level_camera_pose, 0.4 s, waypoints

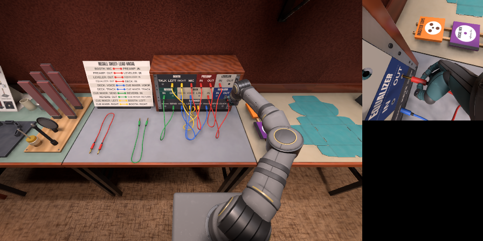R 274 578 661, -48 64 60, 75 66 -10, 2, tips 15 28 91, 16 47 92, 6 38 52. Base. Head 0 49. Camera 710, 0 75 66, 100 0 0
R569645415452564560575566490002t500500500i500500500m500500500 B500500500 E500500

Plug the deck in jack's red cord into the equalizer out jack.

R569645417452564560575566490000t502511494i502489494m500500501
